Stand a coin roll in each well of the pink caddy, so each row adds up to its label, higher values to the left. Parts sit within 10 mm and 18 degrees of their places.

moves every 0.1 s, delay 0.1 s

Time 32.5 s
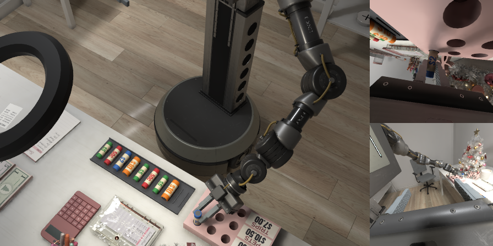C555 R465710524573510432432495427110e397724628 L507784366429556456552500415021e595719440

L500507501
hold
L500500500
hold
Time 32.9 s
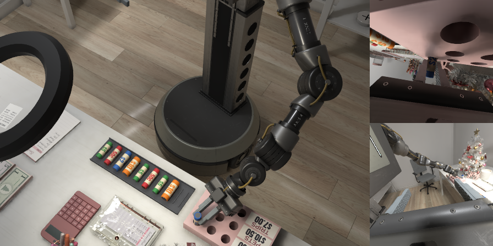C555 R465710524573510432432495427110e397724628 L508787366429556456552500415021e593721440

hold
L500500500500500500510
hold
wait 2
L502497501
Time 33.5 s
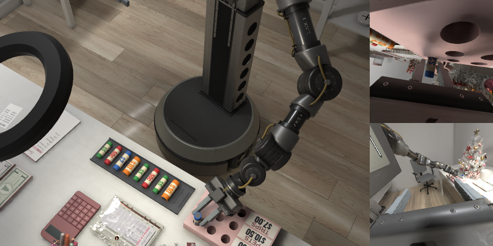C555 R465710524573510432432495427110e397724628 L508787366429556456552500415031e593721440

L504490502
L505479507499501499500
L506468513497502498500
L503466520490507491495
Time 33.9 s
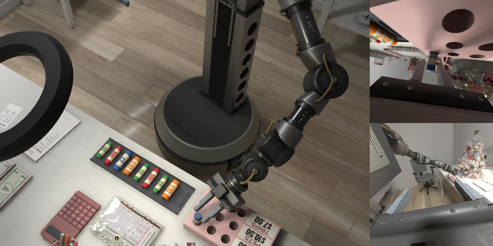C555 R465710524573510432432495427110e397724628 L509782368430556456552498414031e597719440

L496473526480515482500
L489484529473522475500
L485492528470525471500
L483498527470527469500
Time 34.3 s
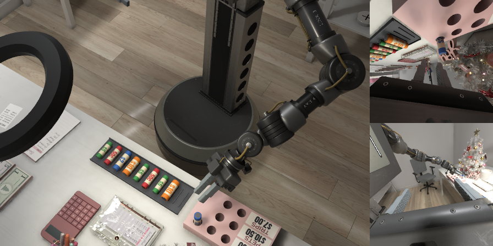C555 R465710524573510432432495427110e397724628 L507772379436561454526461412026e605710439

L483502527471528469500
L483503526473530468500
L482505526474531468500
L481507524475532468500
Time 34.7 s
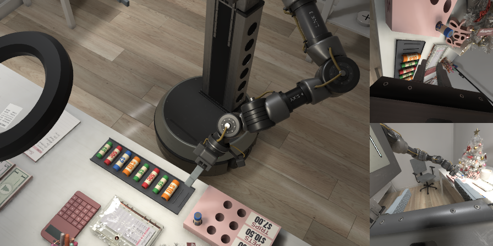C555 R465710524573510432432495427110e397724628 L500772390446568451468430437026e601709436

L481510524477532468500e472503490
L482510522479533467500
L482511522480534468500
L483512520482535468500
